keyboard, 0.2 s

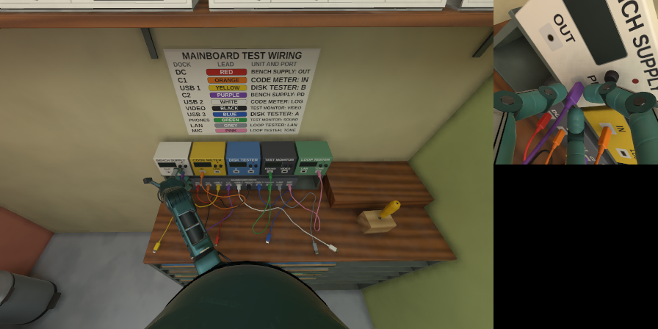R -275 663 488, -1 46 89, 86 -44 24, 21, tips 0 -20 152, 16 9 152, -17 10 152. Base. Head 0 50. Camera 822, 0 77 64, 100 0 0

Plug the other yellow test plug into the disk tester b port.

> r3 s2 z5 thumb 0 -3 0 index 3 1 0 middle -3 1 0
